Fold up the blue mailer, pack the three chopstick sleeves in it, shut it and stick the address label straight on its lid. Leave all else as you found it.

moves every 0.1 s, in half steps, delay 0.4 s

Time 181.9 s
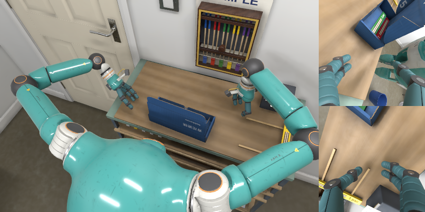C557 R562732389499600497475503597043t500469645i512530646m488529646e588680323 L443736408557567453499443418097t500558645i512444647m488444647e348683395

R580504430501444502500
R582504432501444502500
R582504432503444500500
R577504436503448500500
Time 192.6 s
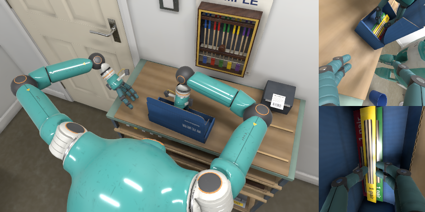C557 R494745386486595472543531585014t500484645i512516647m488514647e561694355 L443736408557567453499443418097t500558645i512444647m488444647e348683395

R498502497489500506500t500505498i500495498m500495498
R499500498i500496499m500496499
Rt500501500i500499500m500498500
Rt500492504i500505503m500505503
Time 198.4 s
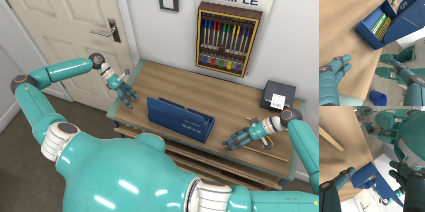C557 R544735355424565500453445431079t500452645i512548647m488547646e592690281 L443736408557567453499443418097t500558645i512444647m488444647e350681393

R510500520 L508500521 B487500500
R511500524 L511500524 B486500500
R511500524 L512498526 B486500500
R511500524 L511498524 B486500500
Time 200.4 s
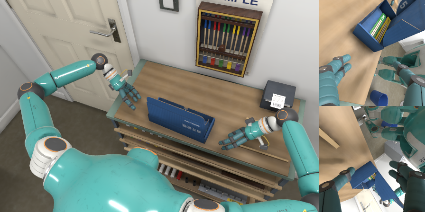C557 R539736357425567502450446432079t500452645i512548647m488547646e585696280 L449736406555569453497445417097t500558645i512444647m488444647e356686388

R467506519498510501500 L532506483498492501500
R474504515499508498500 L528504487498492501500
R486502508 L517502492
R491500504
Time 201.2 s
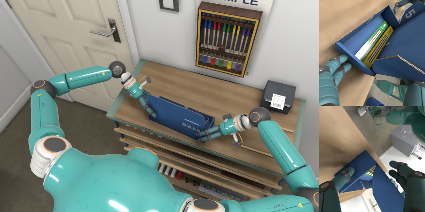C557 R522738365429569513438446443080t500450645i512548647m488547646e584699285 L467738398557571459508446416100t500558645i512437645m488444647e365689392

Li500512503
Rt500502501 L505500494i500513503
R491500504 L507500492i500514503
Li500515503
L508502494i500516503
Li500517503
Rt500503501 Li500518502
R491502504502498506500 L508500491496504498500i500519502
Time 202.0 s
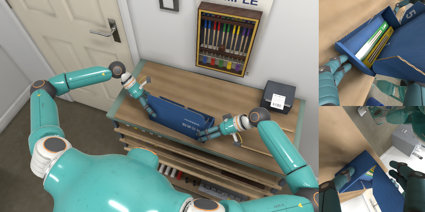C557 R522738365429569514437447444080t500451645i512548647m488547646e584698285 L467738398557572460509446416100t500558645i512438646m488444647e365689392

R490500507497508510500 L513498490492494499500i500519502
R489498508495518514500 L518496491488482501500i500520502
R487498510494522515500 L518496491485478504500t500498501i500509502m500502500e502492503
R489498508492524516500t500503500 L520496493485478504500t500494501i500508502m500504501
R490498510490522517500 L519496496484480505500i500507502
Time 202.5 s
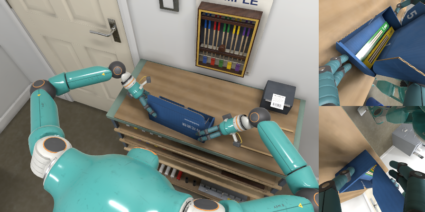C557 R522738366429569515436446445080t500451646i512548647m488547646e584698285 L467738398557572461511446417100t500558645i512439646m488444647e365688392

R493498510489520518500t500504500 L516496498482482506500t500496500m500503500
R496498511487520520500 L516496501479484505500t500499500m500503500
R494498509487522520500 L516496501479484505500i500511502
R493498510484522515500t500505501 L516498501482484509500i500510501
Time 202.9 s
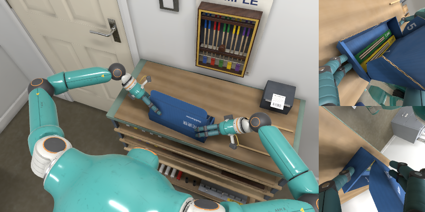C557 R521737367427564525432437462081t500450646i512548647m488547646e584699281 L470737398562571466528440425097t500556646i512437646m488446647e364686392

R491498512480520507500 L517498500482484513500i500509502
R491500512480520503500e504480515 L519498498485484516500m500506501
R490500513480522503500 L520498500488482517500m500507501
R491500514478522501500t500506500 L520498500488482517500i500509502
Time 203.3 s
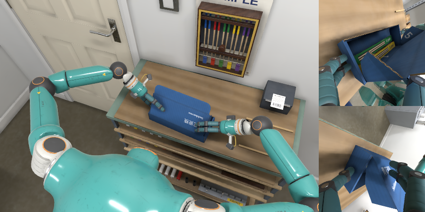C557 R521735370425558532435427481080t500450645i512548647m488547646e584699279 L472736399562571466541434437097t500555646i512437646m488444647e366685393

R491500512481520502500 L517498500488484517500m500509501
R492500509488512501500 L514500499m500510501
R492502503 L510500497i500508501m500511501
Rt500507500
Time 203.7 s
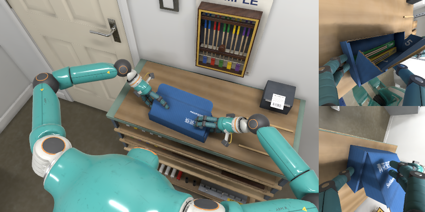C557 R521735372431564535433426504081t500450646i512548647m488547646e585695280 L475736400557576468557436449098t500555646i512437646m488441646e370682395

R493502500501498504500
hold
Rt500508501
R491502502500500503500 L506500495497498500500
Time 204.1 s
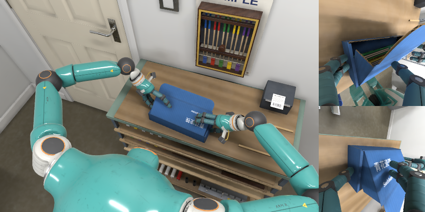C557 R520735373435567535433427515081t500450645i512548647m488547646e586692283 L476736401553578468564438454098t500554646i512438646m488441646e374680397

R490502507490506500500 L510500497495494506500
R490504510482512496500t500508501 L516502498494490515500
R490504513478516494500 L517502500492486519500
R490504513478516494500t500509501 L517504500492486519500m500512501
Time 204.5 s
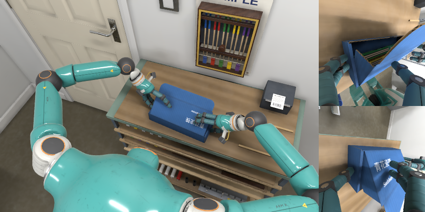C557 R521735373435567535433427515081t500450645i512548647m488547646e586692283 L476736401553578468564438455098t500555646i512438646m488441646e374680397

R490504513477514492500t500509500 L516504501494488519500i500506502m500513502
R490506513476512491500t500510500 L516506501494490519500t500498500m500508501
R488506514476510488500 L516506501495490521500
R490504513479510488500t500510500 L514506499495490521500i500506501m500509501
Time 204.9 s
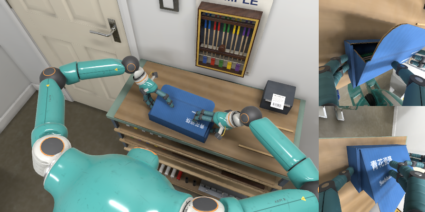C557 R520736375442575531432434531081t500450646i512548647m488547646e585690287 L477737401546583469574445462098t500554646i512439646m488440646e378678398

R492502509486506495500
L506502495497496502500
Rt500511500 L506500495497498500500
L505500496
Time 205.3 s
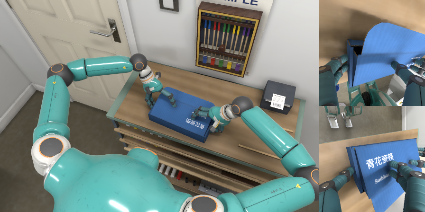C557 R519737377452585522429448548081t500450646i512548647m488547646e583687297 L479738402535589470585457469097t500553646i512439646m488438646e386676400

hold
hold
R492500503500498503500t500511500 L502498503491488494500
R492500503498498501500 L500496510484474489500
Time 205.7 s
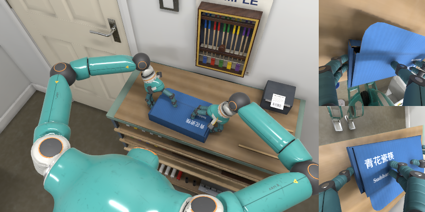C557 R519737378454587519429452552080t500450646i512548647m488547646e582686301 L479739403532590470587460471097t500553646i512440646m488438645e389675400

R491500504497500500500 L498498511483468488500
R492500503497500500500t500511500 L497498510485468486500e465504493
R495500504496500501500t500512500 L497498510487468490500
R495500504496500501500 L496500508488468494500t500505500i500501500m500507502
Rm500499501 L498502504492478496500m500509502
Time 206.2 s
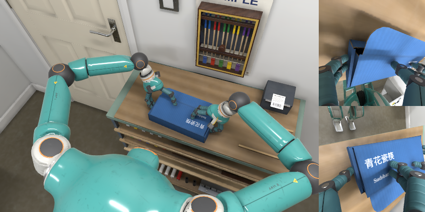C557 R519738378454587518429452552080t500451645i512548647m488548646e582686301 L479738404537587469588456481097t500553646i512441646m488437645e386676400

R494500502500500500500 Lm500510502
L505500496498496497500m500513503
L505500496m500514503
R500500500500500500500m500498500 L500500500500500500500m500516503
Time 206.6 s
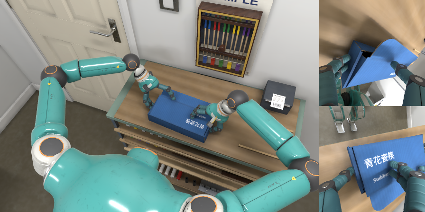C557 R519738378455588515429455553080t500451646i512548647m488548646e581686303 L478738407549582472587450505097t500554646i512443647m488436645e379676398

Lm500517503
Rt500510499 Lm500517502
Rt500509499m500497500 Lm500517502
hold
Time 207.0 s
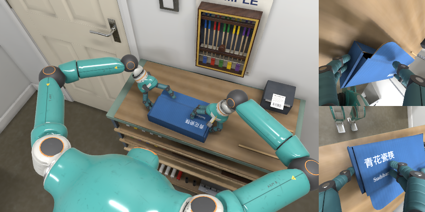C557 R519738378456589515428455553080t500452646i512548647m488548647e581686303 L477738407551582473586450509101t500557646i512443647m488435645e378676398

Rt500508500m500497500 Lm500517502
hold
R492502503498500501500t500508500m500497500 L504498502494486495500m500517501
R489502506497500502500 L501498504488470491500m500517501
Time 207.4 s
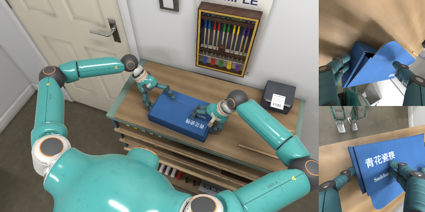C557 R519738378456589515428456554078t500453645i512548647m488549647e581686303 L477738408550583473587451508099t500558646i512443647m488440646e378676398

R489502506497500502500 L498500507488464491500
R491502504497500500500t500510500 L498500507490464493500
R491502504496500498500 L500500507488466497500m500518502
R491502504494502499500 L503502508485470504500m500519502
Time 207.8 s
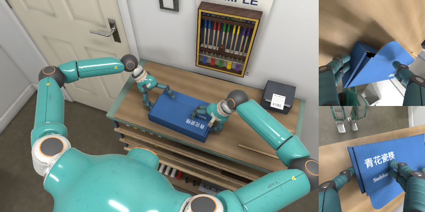C557 R519738378456589515428456554079t500452645i512548647m488548647e581686303 L477738408550582473586451509098t500558646i512443647m488441646e377676398

R491502504494502499500t500512500m500501500 L509506506485480514500
R491502504493502498500t500513500 L515510504481488522500m500520502
R492502506493500498500 L518510501482494526500
R491502504t500514500 L519510498482500526500
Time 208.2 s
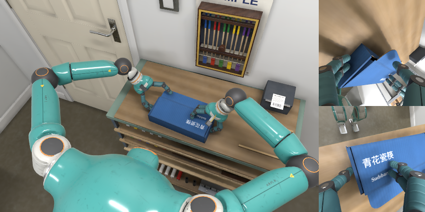C557 R519738378458590512428458555080t500449645i512548647m488546647e580686306 L475739410558579481580449533099t500558646i512443647m488441646e372676396

R491502504498500501500m500501500 L519510496482506526500m500519501
R490502503498502501500 L520512493480508527500
Rt500515500 L518516494480504527500
L515518494477500527500m500517501
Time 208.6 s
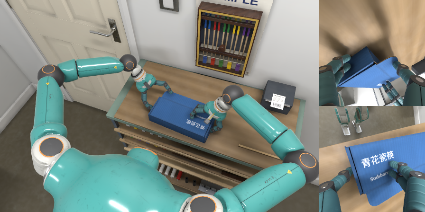C557 R519739379461592508427464558081t500449645i512548647m488546646e578685309 L475741412547585477582468547098t500558646i512443647m488443647e380675399

R491504502502498506500t500515500 L514518495477498527500
R490502500505498506500t500516500 L514516492481502524500t500499500m500517501
R492500499509498508500 L518508487489512516500
R493496498514498512500 L520500483499524506500t500497500m500517501
